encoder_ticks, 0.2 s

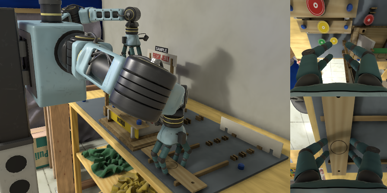R joints 86 97 -111 138 -110 73 -135, 290 -331 33, 1 0 -100, 100 -1 1, 51, tips 19 -33 131, 19 34 131, -19 34 132, -19 -33 131. L joints 115 50 -103 103 -74 92 -39, 463 208 240, 0 0 -100, -1 -100 0, 30, tips 18 23 131, 19 -23 131, -19 -23 131, -19 23 131. Torso joints 674. Base. Camera -164 -862 477, 53 79 -31, 84 -55 3
3021,3153,781,3623,798,2874,510,51,19,-33,131,19,34,131,-19,34,132,-19,-33,131,3356,2620,874,3224,1211,3099,1602,30,18,23,131,19,-23,131,-19,-23,131,-19,23,131,674,0,0,2048

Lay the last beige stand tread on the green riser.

3022,3153,782,3624,799,2875,509,33,19,-18,128,19,12,126,-19,12,126,-19,-11,126,3356,2620,874,3224,1211,3099,1602,30,18,24,131,19,-24,131,-19,-24,131,-19,23,131,674,0,0,2048
